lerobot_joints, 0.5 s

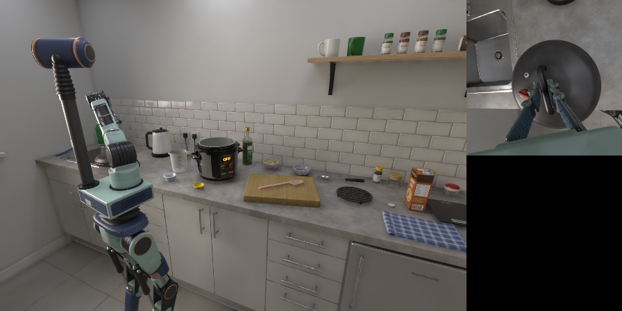R joints -77 47 -18 66 10 50 43, 332 643 179, 21 25 -94, 33 -93 -17, 18. Torso joints 443. Base. Camera -496 -1005 653, 77 55 -33, 58 -82 -2
{"j1.pos": -76.9, "j2.pos": 47.4, "j3.pos": -18.2, "j4.pos": 65.5, "j5.pos": 10.5, "j6.pos": 50.2, "j7.pos": 43.1, "grip.pos": 13, "t1.pos": 442.6, "forward.pos": 0.0, "left.pos": 0.0, "turn_left.pos": 0.0}

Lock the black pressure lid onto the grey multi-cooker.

{"j1.pos": -76.9, "j2.pos": 46.3, "j3.pos": -18.3, "j4.pos": 65.9, "j5.pos": 10.3, "j6.pos": 50.7, "j7.pos": 43.1, "grip.pos": 0, "t1.pos": 442.9, "forward.pos": 0.1, "left.pos": 0.0, "turn_left.pos": 0.0}
